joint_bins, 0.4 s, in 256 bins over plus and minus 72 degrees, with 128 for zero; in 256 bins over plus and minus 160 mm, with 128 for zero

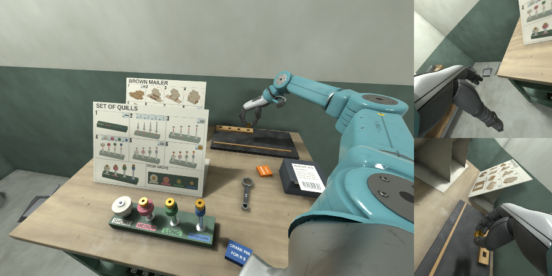R joints 102 90 -92 66 118 -64 -50, 447 -638 938, 0 0 -100, 95 32 0, 13, tips 14 32 124, 25 59 126, 7 62 125. L joints 63 41 -30 122 46 -109 45, 516 235 1001, 0 0 -100, -100 0 0, 96, tips 15 12 123, 21 -106 124, 4 -106 125. Torso joints 240. Base. Head -46 36. Camera 157 -63 1309, 56 -58 -59, -72 -70 0

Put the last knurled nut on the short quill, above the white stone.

127 134 129 139 126 130 133 0 129 128 128 128 127 127 128 128 128 128 128 128 128 128 128 128 255 128 128 128 128 128 128 128 128 128 128 128 128 128 128 128
